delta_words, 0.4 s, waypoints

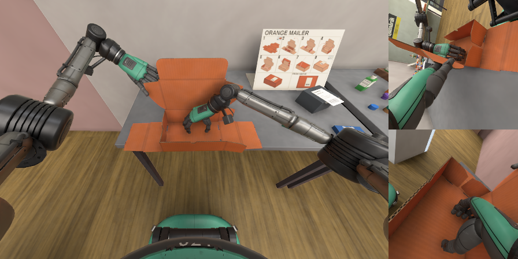R 17 459 351, 0 100 1, -100 0 0, 62, tips 15 9 124, 21 85 125, 4 88 125, -12 89 121, -27 89 109. L -196 333 495, 25 90 35, -83 1 56, 30, tips 58 -103 75, 28 -142 98, 4 -153 102, -18 -145 97, -40 -123 85. Base. Head 0 43. Camera 1256, 0 79 61, 100 0 0

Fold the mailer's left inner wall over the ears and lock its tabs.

R right 3 down 14 near 1 tipnear 1 open 3t500498500i500501500m500498501r500500500l500502499 L left 15 down 10 near 20 tipnear 11 ccw 14 tipleft 3t493498501i502499498m500500501r499499500l500501501 B500500500
